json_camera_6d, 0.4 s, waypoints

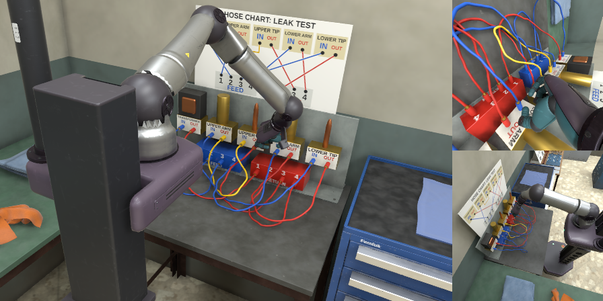R 168 -11 1394, 39 45 81, -92 9 39, 15, tips 18 26 106, 17 68 107, 7 43 73, -10 39 63, -21 39 58. Base. Camera 802, 5 -88 -47
{"arm": {"position": [0.168, -0.011, 1.394], "rotation": [-0.102, 0.890, -0.445, -0.917, 0.089, 0.389], "gripper": 0.015, "thumb": [0.018, 0.026, 0.106], "index": [0.017, 0.068, 0.107], "middle": [0.007, 0.043, 0.073], "ring": [-0.010, 0.039, 0.063], "little": [-0.021, 0.039, 0.058]}, "base": [0.000, 0.000, 0.000]}

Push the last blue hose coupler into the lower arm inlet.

{"arm": {"position": [0.133, -0.028, 1.296], "rotation": [-0.094, 0.886, -0.455, -0.920, 0.098, 0.381], "gripper": 0.015, "thumb": [0.018, 0.026, 0.106], "index": [0.017, 0.068, 0.107], "middle": [0.006, 0.043, 0.074], "ring": [-0.010, 0.040, 0.066], "little": [-0.020, 0.039, 0.058]}, "base": [-0.001, 0.000, 0.000]}
